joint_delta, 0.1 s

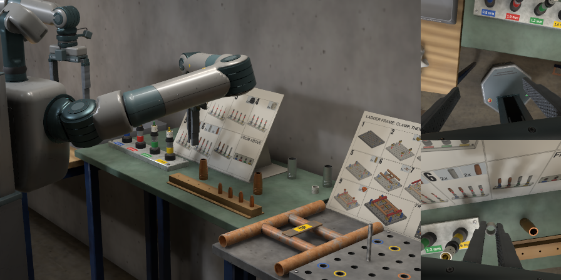R joints 114 49 -108 113 -75 85 -85, 548 -264 102, 0 0 -100, -56 -83 0, 20. L joints 135 34 -99 128 129 -82 87, 383 119 241, 0 0 -100, 0 -100 0, 128. Torso joints 603. Base. Camera -1234 -1517 757, 80 53 -29, 55 -83 -1

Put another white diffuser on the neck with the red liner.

R536444520463554526518496 L500500500500500500499500 B500500500
